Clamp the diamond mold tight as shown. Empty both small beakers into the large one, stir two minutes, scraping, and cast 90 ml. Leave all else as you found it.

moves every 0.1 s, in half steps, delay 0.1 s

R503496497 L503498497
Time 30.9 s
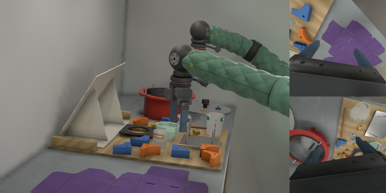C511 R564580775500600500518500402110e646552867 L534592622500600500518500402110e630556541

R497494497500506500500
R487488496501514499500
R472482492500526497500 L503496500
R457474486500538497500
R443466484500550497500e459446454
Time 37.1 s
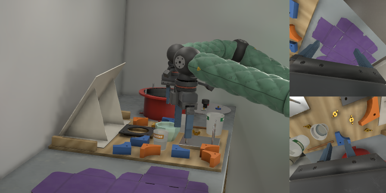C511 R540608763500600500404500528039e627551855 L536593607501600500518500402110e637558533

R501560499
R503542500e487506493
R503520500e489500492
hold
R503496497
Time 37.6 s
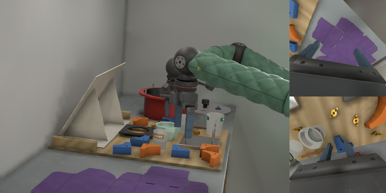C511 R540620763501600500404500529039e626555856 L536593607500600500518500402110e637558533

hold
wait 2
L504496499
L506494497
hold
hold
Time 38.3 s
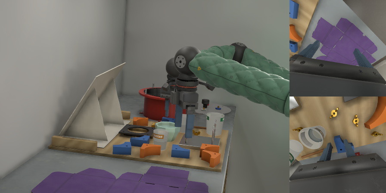C511 R540620763500600500404500529039e626556856 L537592607500600500518500402110e637558533

hold
R500508497
R499520496499500501500
R500530494e482520493
R503534497e480536497
R503530500
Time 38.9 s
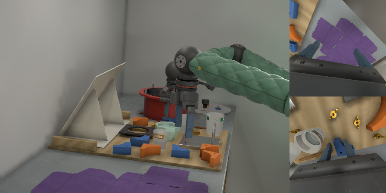C511 R540625763500600499404500528039e625558856 L537592607500600500518500402110e638558533

R503522500500500500461
R503510497
R503504497
hold
hold
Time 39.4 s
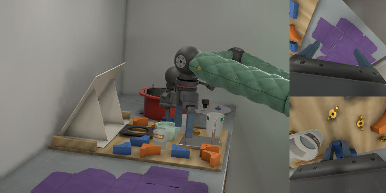C511 R540630763500600499404500528026e624562857 L537592607500600500518500402110e638557533

hold
hold
hold
R501476499
R503452497
R506420491501494501500
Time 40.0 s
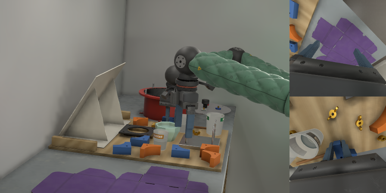C511 R539627763500600499404500528025e624562857 L537592607501600500518500402110e637557533

R511402486501486501500e493468485
R521402470500468500500e490462479
R529418456500454500500
R533446446500444500500
R535466445500440500500
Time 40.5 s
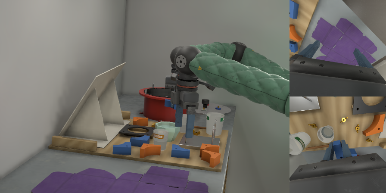C511 R544606756499600499400499504025e625555855 L537592607500600500519500402110e638558533

R536480443501438499500e471484472
R538486444500438500500e471486472
R538488442500438500500e470486471
R536490443500440500500e470488471
R536490443500440500500e469490469
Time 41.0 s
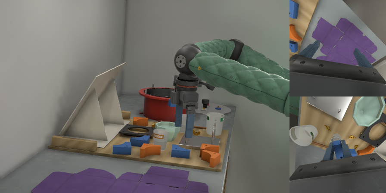C511 R552603742500600500413500450025e620551850 L537592607500600500518500402110e637557533

R536490443500440500500e469492469
R536490443500438500500e467490465
R538492444500440500500e467492465
R536490446500442500500e467492465
R535492450500446500500e469494466
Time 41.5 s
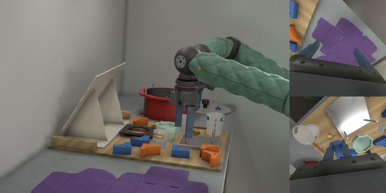C511 R561601727500600500451500413025e614548843 L537592607500600500518500402110e637557533

R526498459500456500500e471498469
R520506472500470500500e476504476
R510512484500484500500e481508485
R506512494e487506490
R503508500
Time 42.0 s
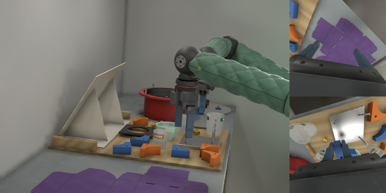C511 R566603720500600500478500402025e609547838 L537592607500600500518500402110e637557533

R503500500
hold
hold
R501504499500496500500
R503514500500494500500
R503520500
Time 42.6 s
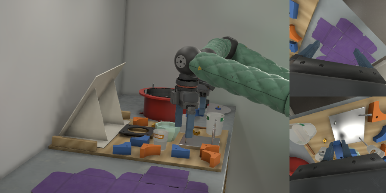C511 R566605720500600500480500402025e609548838 L537592607500600500518500402110e638557533

R501524501
R501532501
R503540500
R503548500e486520494
R503552500e486518494
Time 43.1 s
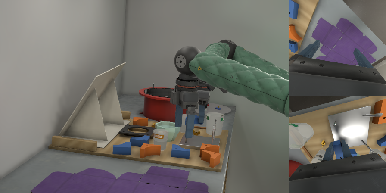C511 R566613720500600500481500402025e608552839 L537592607500600500518500402110e638557533

R503552500e484520493
R503544500e484520493
R503534500
R503520500
R503508500
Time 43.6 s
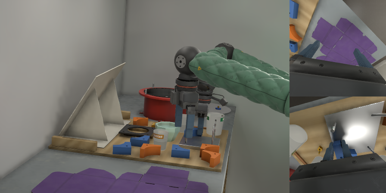C511 R566625720500600500481500402025e606556839 L537592607500600500518500402110e638557533

hold
hold
R503496500500500500520 L501484499
R503494500 L501468499
R503478500 L503450500
R501458499 L504444501
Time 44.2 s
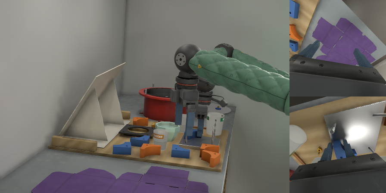C511 R566626720500600500481500402045e606556839 L537589607500600500518500402110e637556533

R497430497e501476490 L503452500
R491410494e501466484 L501466499
R473406485e491462472 L503482497
R450416474500500500534
R425442463 L501498499
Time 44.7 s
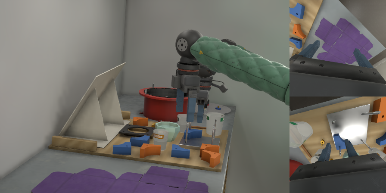C511 R563609719500600500481500402045e607550837 L537580607500600500519500402110e637553535

R412468456500498500500e450486431
R403486453e446492424
R405494454e447496423
R405498454500498503500e446504421
R403498453e447506417
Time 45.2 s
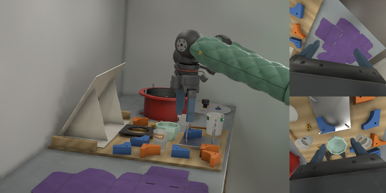C511 R541601708501600500482500402079e597545822 L536580607501600500518500402110e637553535

R403504453e447512414
R408514457e450518417
R423528464e455522428
R440544472
R463558483
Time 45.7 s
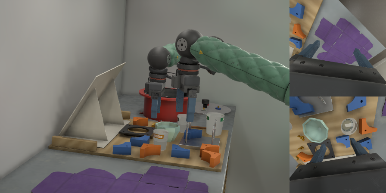C511 R517604697501600500482500402079e586546804 L537580607500600500518500402110e637553535

R479566490
R489558497
R497542500
R501520501
R504506501500498500500
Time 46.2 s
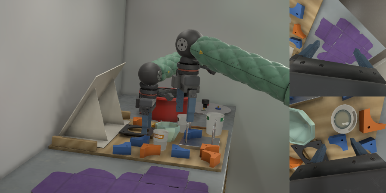C511 R511619694500600500483500402079e582553800 L537580607500600500518500402110e637553535

hold
hold
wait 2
R500496503 L503496503
R499496504 L501496504
hold
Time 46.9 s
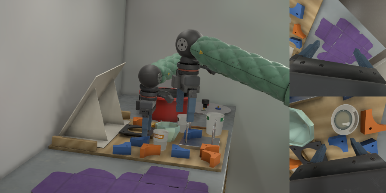C511 R511620694500600500483500401079e582554800 L537580607500600500518500402110e637553535

hold
hold
R503510500
R504522501e490514487
R504534501500502500500e490516487
R503534500
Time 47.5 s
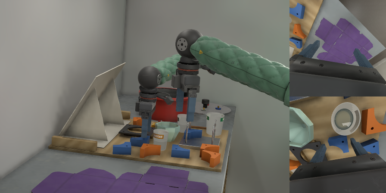C511 R511623695500600500483500401079e581555800 L537580607500600500518500402110e637552535

R503532500
R503524500500500500460
R503512500500500500460
R503504500499500501460
R501500501499500501490
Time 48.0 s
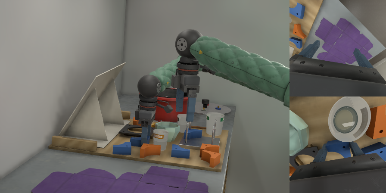C511 R511630695500600500483500402065e581557800 L537580607500600500518500402110e637552535

R501500501500500500490
R501500501500500500490
hold
hold
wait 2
R503482500
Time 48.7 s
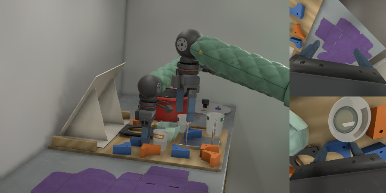C511 R511630695500600500483500402065e581557800 L537580607500600500518500402110e637553535

R503460500
R506430500
R513410501e506468489
R533402501
R555414501
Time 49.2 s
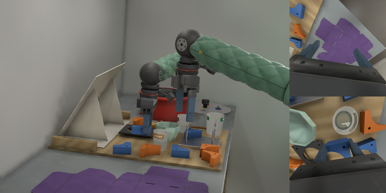C511 R512615695500600499483499402065e583552801 L537580607500600500518500402110e637552535

R579436502501502499500
R593456502e519478521
R605476502500502500500e520484528
R610484502500502500500e520488528
R609490503e517492525
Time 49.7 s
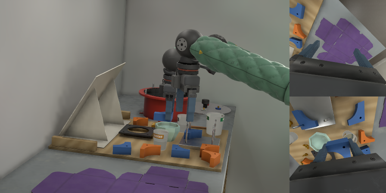C511 R534603695499600500481500402065e589544808 L537580607500600500518500402110e637552535

R610490502500502497500
R610490502499504499500
R610490502e516492518
R608490502e514488514
R602492502501502499500e511490511
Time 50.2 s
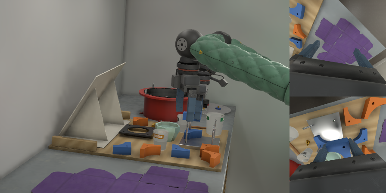C511 R562601695499600499479499402065e596540816 L537580607500600500518500402110e637553535

R581500501e504498504
R557508499e499504501
R528512500e494508497
R508512500
R503508500
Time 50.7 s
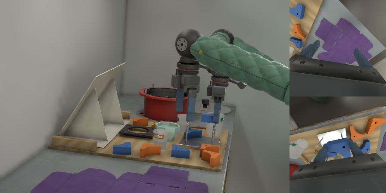C511 R577603695500600500478500402065e599538819 L537580607500600500518500402110e637553536

hold
hold
hold
R501506501500502500500
R501518501
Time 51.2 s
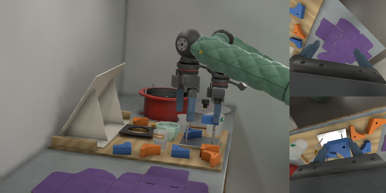C511 R577604695500600500478500402065e598539819 L537580607500600500518500402110e637553535

R501528499497502500500
R503536497
R503548500500500500500e482524490
R503556500e480524489
R503560500e480528489
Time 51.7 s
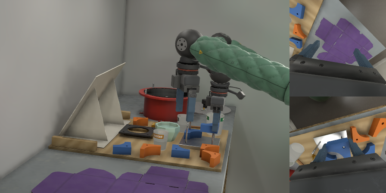C511 R577614695500600499477499403065e597542819 L537580607500600500518500402110e637553535

R503560500e480532492
R503544500e483526492
R504526499
R503510500
hold
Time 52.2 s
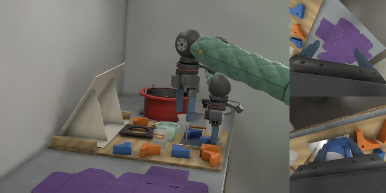C511 R577626695500600500477499403065e594547818 L537580607500600500518500402110e637552535

hold
hold
R503498500500500500520
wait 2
R503496500
hold
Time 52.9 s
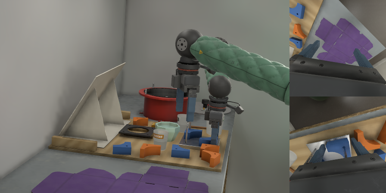C511 R577626695500600500477500403085e593548818 L537580607500600500518500402110e637553535

hold
R503488500
R503472500
R494452494500504500500
R480436486500510500500e498476479
R460444469500520500479e488474461
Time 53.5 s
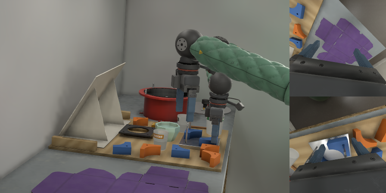C511 R576621695500600499476500403085e594546818 L537580607500600500518500402110e637553535

R439470451500532500500e473484439
R423494441500540500500e463494427
R416504437500542500500e460498418
R417504439500542500500e461502417
R419504440500542503500e462504415
